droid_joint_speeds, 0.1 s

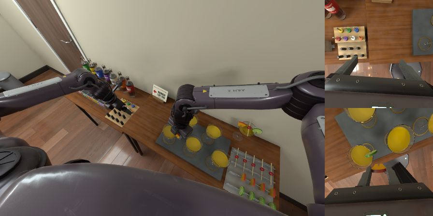R joints 92 12 -111 103 -70 -3 36, 385 -2 237, 0 -1 -100, -59 -81 1, 38. L joints 62 77 -78 107 -59 -11 89, 473 344 242, 27 -13 -96, -43 -90 0, 110. Torso joints 937. Base. Camera 127 20 818, 56 13 -81, 23 -97 0

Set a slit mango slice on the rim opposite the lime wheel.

[-0.12, -0.72, -0.09, -1.04, 0.13, 0.26, -0.87, 0.67, 0.00, 0.00, 0.00, 0.00, 0.00, 0.00, 0.00, 0.00, 0.000, 0.000, 0.000, 0.00]
